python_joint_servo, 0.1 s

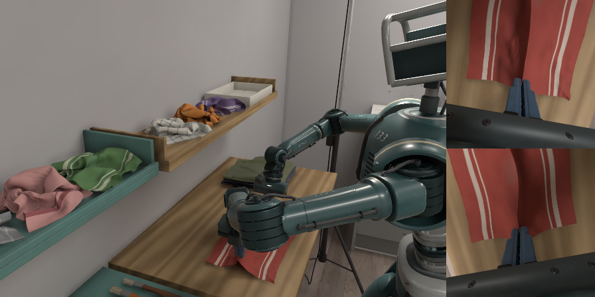R joints 76 45 -97 102 -97 61 -32, 446 -140 859, 4 26 -96, 100 -1 4, 2. L joints 82 39 -105 101 -95 57 -29, 449 107 860, 4 -26 -96, -100 2 -5, 2. Torso joints 425. Base. Camera 138 973 1509, 37 -87 -33, -92 -39 1
right.servo_j([1.322, 0.788, -1.697, 1.787, -1.700, 1.068, -0.565])
right.gripper.move(0.002)
left.servo_j([1.429, 0.679, -1.832, 1.757, -1.660, 0.994, -0.514])
left.gripper.move(0.002)
torso.move(0.425)
base.move(0.000, 0.000, 0.000)

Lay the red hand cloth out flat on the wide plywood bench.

right.servo_j([1.357, 0.799, -1.676, 1.805, -1.690, 1.095, -0.569])
right.gripper.move(0.000)
left.servo_j([1.464, 0.696, -1.811, 1.789, -1.657, 1.015, -0.494])
left.gripper.move(0.000)
